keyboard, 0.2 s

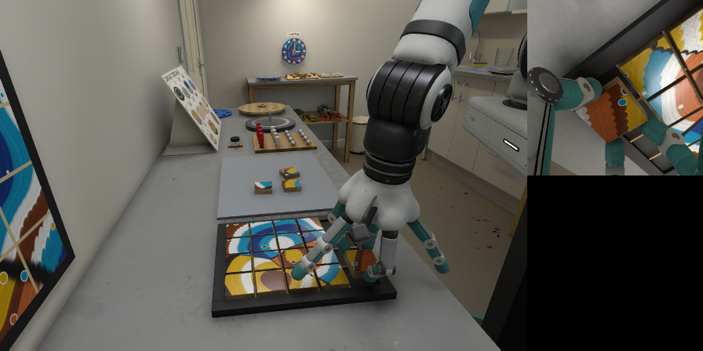R 141 315 379, -7 99 11, -9 -11 99, 47, tips 0 -31 147, 109 -35 133, 18 25 147, -19 26 146, -106 -34 135. Camera 364, -2 41 91, 100 4 0

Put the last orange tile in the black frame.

> a1 f7 w1 e1 j1 x15
